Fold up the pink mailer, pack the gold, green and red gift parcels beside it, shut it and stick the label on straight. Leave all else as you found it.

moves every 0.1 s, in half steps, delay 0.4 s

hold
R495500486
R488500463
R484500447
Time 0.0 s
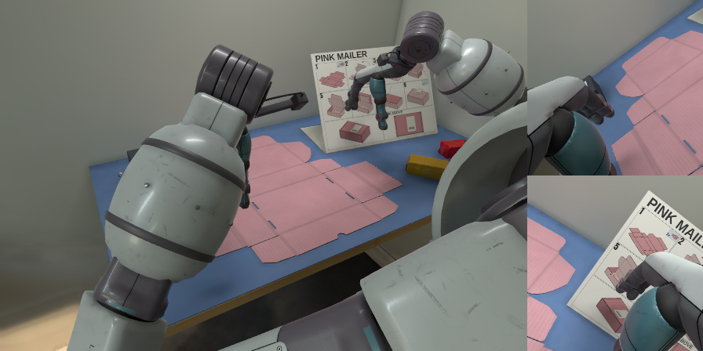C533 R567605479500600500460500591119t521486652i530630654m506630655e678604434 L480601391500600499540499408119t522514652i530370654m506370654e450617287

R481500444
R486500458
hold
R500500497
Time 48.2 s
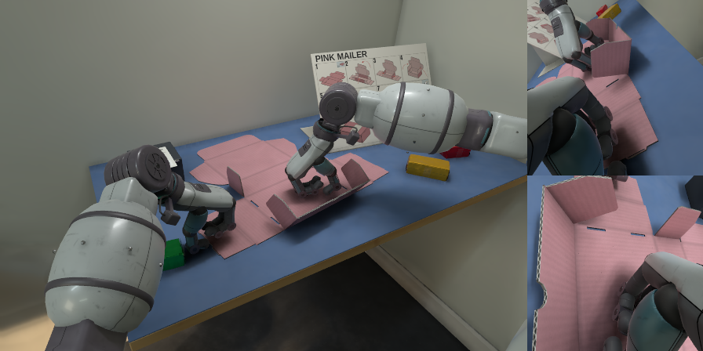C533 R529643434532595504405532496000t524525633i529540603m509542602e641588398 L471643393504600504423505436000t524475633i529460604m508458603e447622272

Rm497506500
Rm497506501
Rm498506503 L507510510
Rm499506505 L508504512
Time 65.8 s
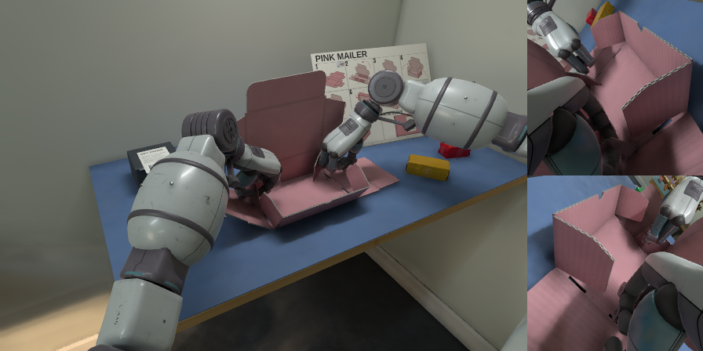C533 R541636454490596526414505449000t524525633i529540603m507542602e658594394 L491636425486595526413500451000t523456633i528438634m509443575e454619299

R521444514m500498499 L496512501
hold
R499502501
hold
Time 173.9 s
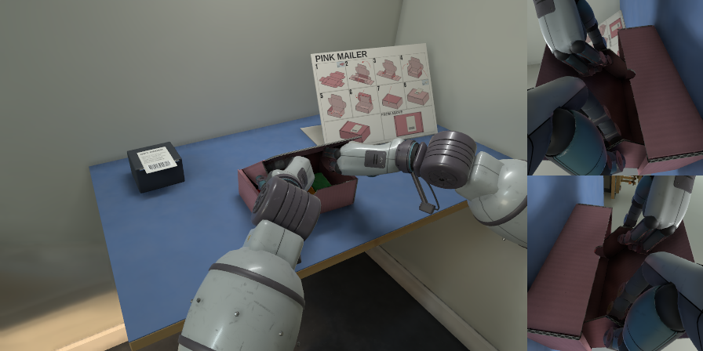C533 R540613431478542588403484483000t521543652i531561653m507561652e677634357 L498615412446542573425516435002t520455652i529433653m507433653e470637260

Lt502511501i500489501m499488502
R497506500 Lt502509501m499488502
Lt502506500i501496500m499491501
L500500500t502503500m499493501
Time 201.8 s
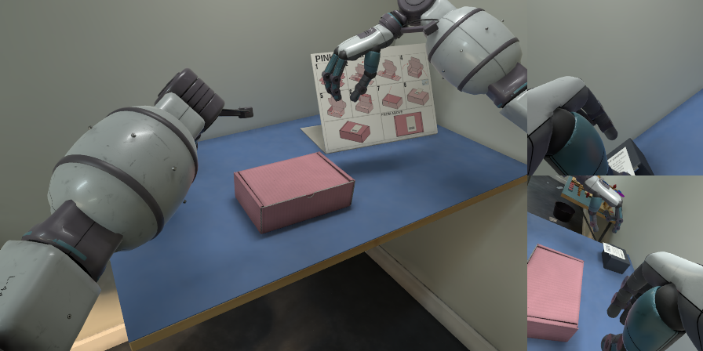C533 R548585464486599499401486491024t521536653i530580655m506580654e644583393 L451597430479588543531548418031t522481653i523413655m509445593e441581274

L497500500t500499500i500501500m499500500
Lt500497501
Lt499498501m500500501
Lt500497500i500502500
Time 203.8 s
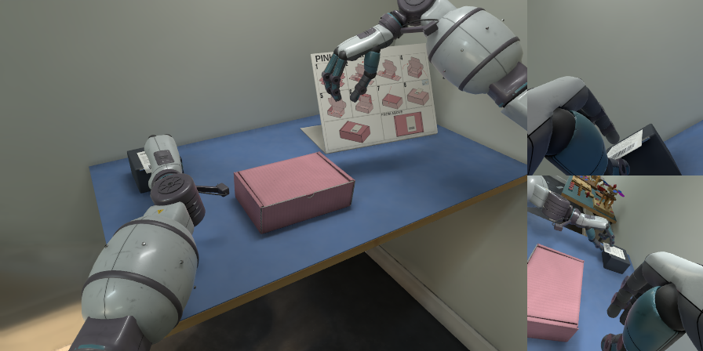C533 R547585464486599499401486491024t521536653i530580655m506580654e644583394 L433621436464565568531576443012t521465653i523419655m509445593e452610270

Lt500495500
Lt500495500i501505500
Lt500495500i501505500
Lt500495500i501505500
Lt499495500i500505500
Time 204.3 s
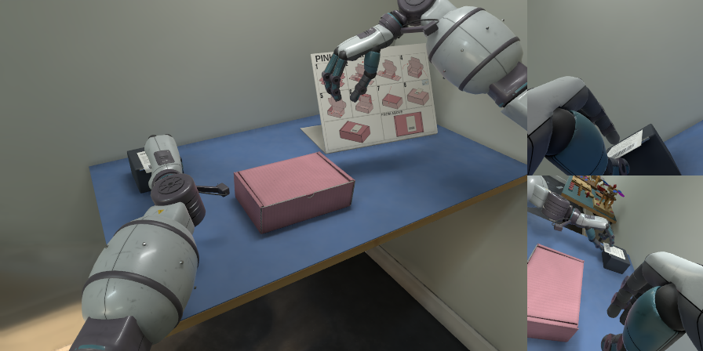C533 R548585464486599499401486491024t521536653i530580655m506580654e644583394 L433621436464565568531576443010t522463653i523421655m509445593e452610270

Lt499495500i500505500
Lt500495500i500505500
Lt500495500i500505500
Lt501497499i501504499m500500499
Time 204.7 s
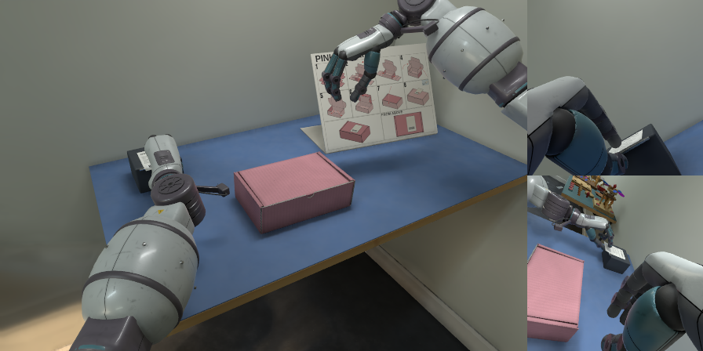C533 R548585464486599499401486491024t521536653i530580655m506580654e644583394 L433621436464565568531576443000t522457653i524427655m509445593e452610270

Lt501492497i501508497m500500496
Lt502487494i503513494
Li502514494m500500496
Lt501488496i503515495m500500496
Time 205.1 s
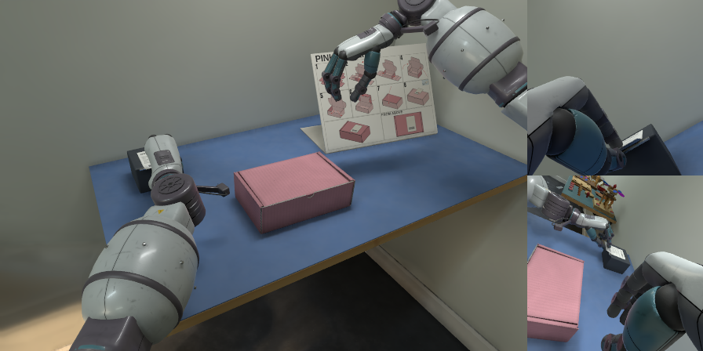C533 R548585464486599499401486491024t521536653i530580655m506580654e644583394 L434621436464565568531576443000t521452654i524432656m509445593e452610270

Lm500500496
Lm500500496
Lm500500496
hold
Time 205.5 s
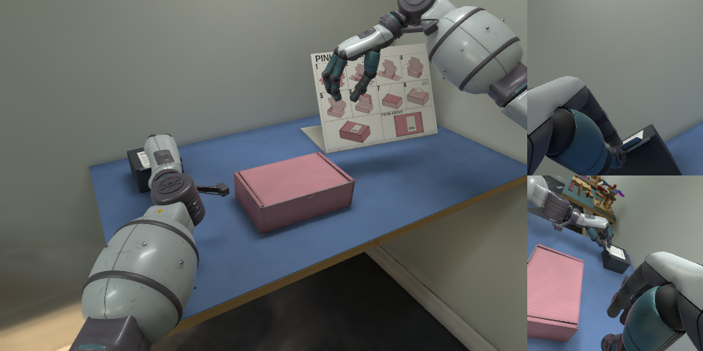C533 R547585464486599499401486491024t521536653i530580655m506580654e644583394 L433621436464564568531577443000t522450652i525432655m509445588e452610270

R500500500 L503502500i501515494m500500496
L503496500501500501500
L503490497503500503500
L503486497503500503500m500499498
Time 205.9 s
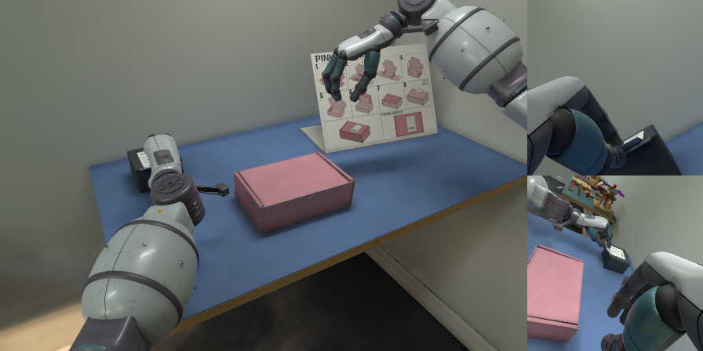C533 R548585464486599499401486491024t521536653i530580655m506580654e644583394 L433620436464564568531577444000t522449653i526432655m509445584e452610270

L503480494504500502500e494494497
L502468496504500502500
L502456496506500503500
L503444497506500503500
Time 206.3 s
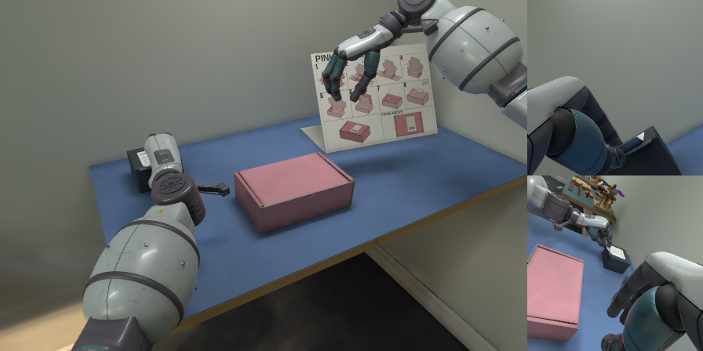C533 R547585464486599499401486491024t521536653i530580655m506580654e645583394 L433620436463563568530578444000t521449652i525433655m509445580e453611270

L502438496506500503500
L502426496506500503500e484472501
L510424496506500503500e484470503
L543436494508500500500e496490504
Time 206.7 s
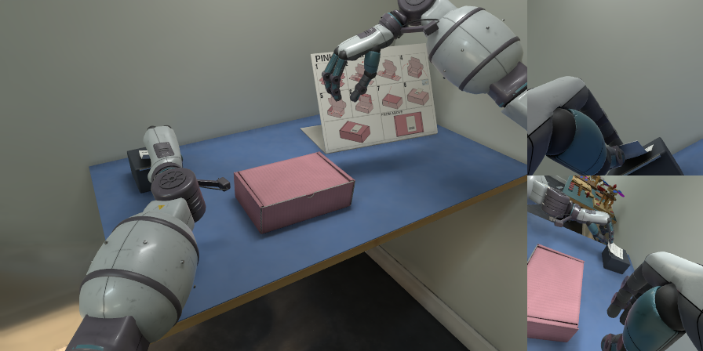C533 R548585464486599499401486491024t521536653i530580655m506580654e645583394 L434613436462560570529580447000t521449652i525434655m509444579e452609269

L580458490509500498500e510514505
L598472486510498496500e519528509
L601478487510498496500e525532513
L601488487510498496500e528534516
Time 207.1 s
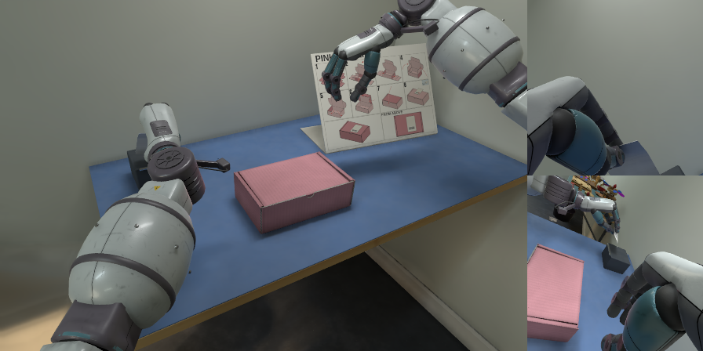C533 R547585464486599499401486491024t521536653i530580655m506580654e644583394 L435598435461556573527583450000t521449652i525434655m509444578e449605269

L601490487510498496500
L603496485509498498500
L604496487509500498500e539538522
L604500487510500496500e540538523
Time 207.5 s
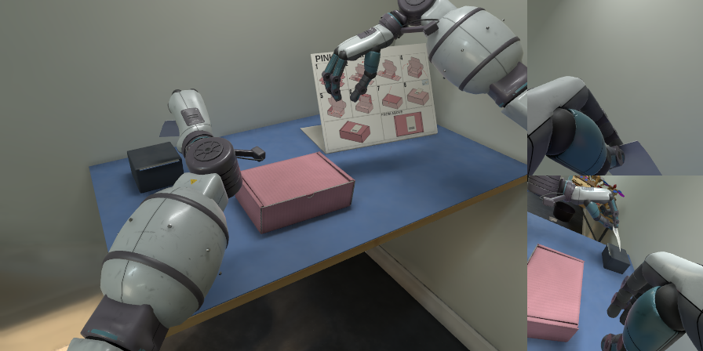C533 R548585464486599499401486491024t521536653i530580655m506580654e645583394 L454590432462552576529585456000t521449652i525434655m509444578e452609270

L601504487510498496500e546540523
L601510487509498495500e553542525
L601510487510498496500e554542524
L603516485510498496500e558544523
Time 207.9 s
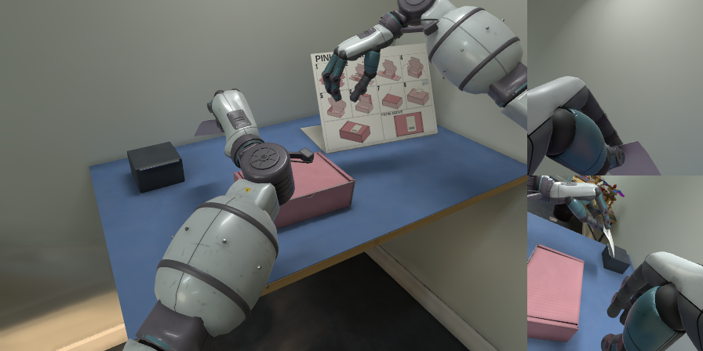C533 R548585464486599499401486491024t521536653i530580655m506580654e644583394 L478588429463547580532587463000t521449652i525434655m509444578e461619275

L601522487509500498500e560544521
L600526488509500498500e563542519
L591532487509498498500e560540516
L556520493506498497500
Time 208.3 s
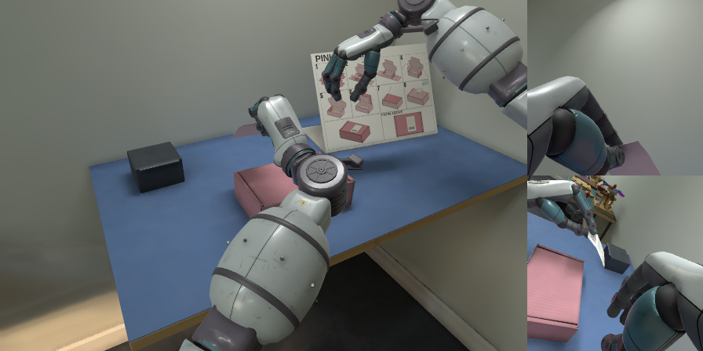C533 R548585464486599499401486491024t521536653i530580655m506580654e644583394 L500590426463542583535589470000t521449652i525434655m509444578e473628281

L520508498
hold
hold
hold
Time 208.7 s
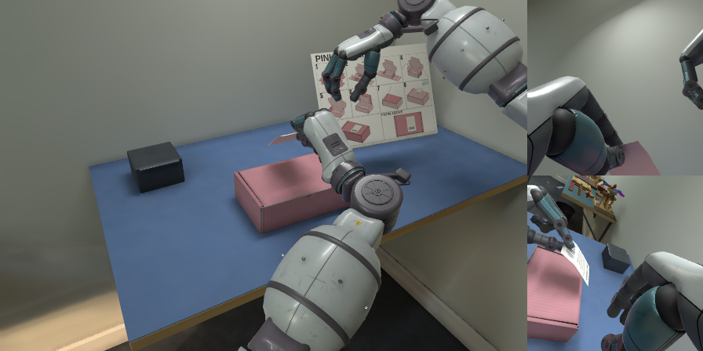C533 R548585464486599499401486491024t521536653i530580655m506580654e644583394 L519594424463538585537590476000t521449652i525434655m509444578e483635283

hold
hold
hold
hold
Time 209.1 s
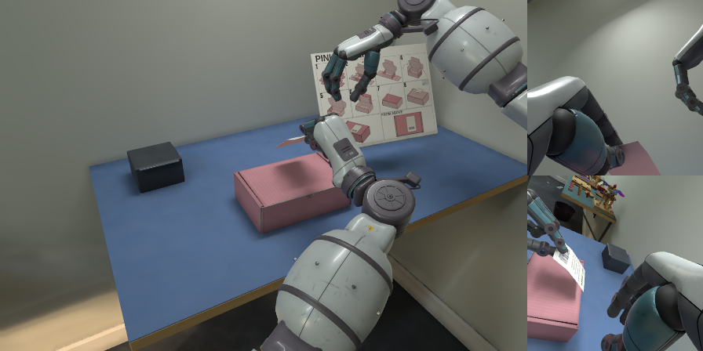C533 R547585464486599499401486491024t521536653i530580655m506580654e644583394 L521595423463538585538590477000t521449652i525434655m509444578e485636284

R466520474502492496500 L502524496
R432540449502486493500 L505548493500500503500
R412552436502482490500 L502556493e501514477
R415548439502482490500 L500546494e498508483
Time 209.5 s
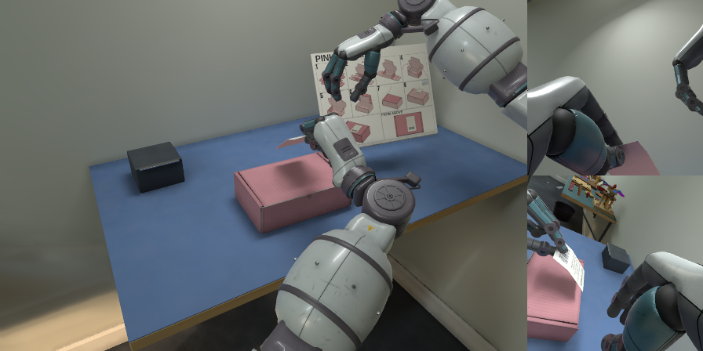C533 R548585464486599499401486491024t521536653i530580655m506580654e645583394 L521595424463538585538590477000t521449652i525434655m509444578e484636284

R419548438502482490500 L505540493499500501500
R421548437502482490500 L508538490
R419546438500482492500 L506536486
R424550442500484492500 L506534483
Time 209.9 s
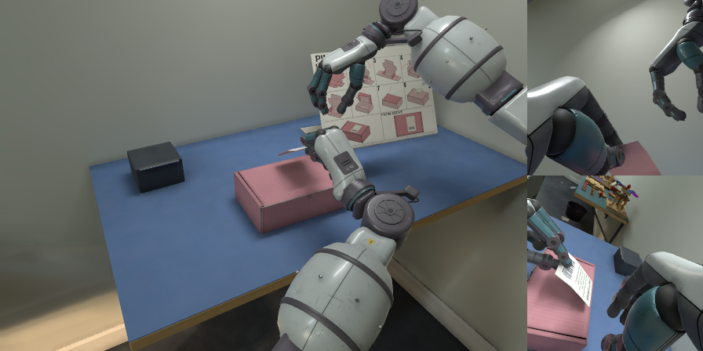C533 R534593454491600499402491481024t521536653i530580655m506580654e635587392 L522604422462537585536590477000t521449652i525434655m509444578e485639280

R452564462500490494500 L503522489
R484572482e502532487 L503508497
R504564496
R506546497 Lt503489497
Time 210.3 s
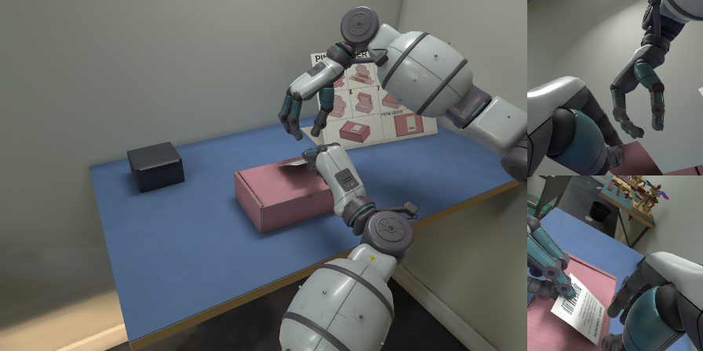C533 R517603441498600500405498468024t521536653i530580655m506580654e623590390 L523612420462537585536590476000t521449652i525434655m509444578e487642276

R501524499
hold
Ri500501500
R500510500500500500500
